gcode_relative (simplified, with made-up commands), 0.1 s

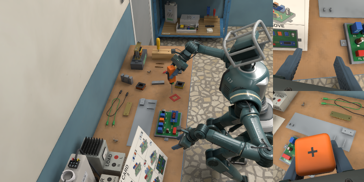R 475 30 302, 59 40 -70, 56 -83 0, 42. L 397 415 133, 62 -16 -77, -25 -97 0, 60. Base. Camera 301 1310 1357, 22 -71 -67, -97 -20 -11

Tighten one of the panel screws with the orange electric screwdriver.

T1 G91 G1 X-3.5 Y23.1 Z0.0 A0.1 B0.0 C1.2 S32.3
